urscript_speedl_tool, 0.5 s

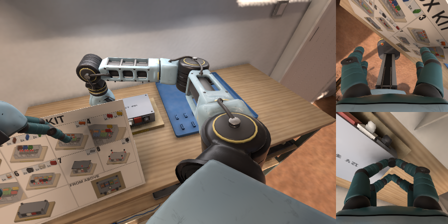R -246 446 418, -7 100 4, -54 0 -84, 10, tips 18 -13 130, 19 13 130, -19 4 127, -19 -5 127. L -278 277 145, 0 100 0, 51 0 86, 112, tips 19 66 131, 19 -66 131, -19 -66 131, -19 66 131. Base. Head -59 45. Camera 542, 0 71 70, 100 0 0

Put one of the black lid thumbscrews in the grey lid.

speedl(in_tool([0.002, -0.012, 0.000, 0.07, -0.01, 0.76]), a=5) # right
rq_move(232) # right
set_thumb([-0.001, -0.058, 0.030]) # right
set_index([0.002, 0.089, 0.066]) # right
set_middle([0.000, 0.068, 0.052]) # right
set_ring([0.000, -0.066, 0.050]) # right
speedl(in_tool([0.000, 0.001, 0.000, 0.00, 0.00, 0.00]), a=5) # left
rq_move(0) # left
set_thumb([0.000, 0.000, 0.000]) # left
set_index([0.000, 0.000, 0.000]) # left
set_middle([0.000, 0.000, 0.000]) # left
set_ring([0.000, 0.000, 0.000]) # left
set_base([0.000, 0.000, 0.000])
set_head([0.00, 0.00])
